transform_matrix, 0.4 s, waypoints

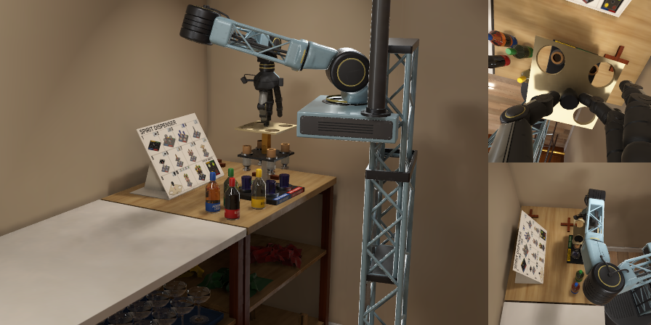R 424 -333 316, 0 0 -100, -1 -100 0, 33, tips 0 -30 176, 30 98 176, 0 27 179, -30 94 176. Base. Camera -310 2367 827, 28 -93 -24, -96 -29 1
matrix: 1.000 -0.006 0.005 0.424 -0.006 -1.000 -0.003 -0.333 0.005 0.003 -1.000 0.316; gripper: 0.033; thumb: 0.000 -0.030 0.176; index: 0.030 0.098 0.176; middle: 0.000 0.027 0.179; ring: -0.030 0.094 0.176
base: 0.000 0.000 0.000

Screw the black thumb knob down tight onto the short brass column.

matrix: 0.817 0.576 0.002 0.424 0.576 -0.817 0.007 -0.333 0.006 -0.005 -1.000 0.315; gripper: 0.040; thumb: 0.000 -0.034 0.176; index: 0.030 0.098 0.175; middle: 0.000 0.031 0.178
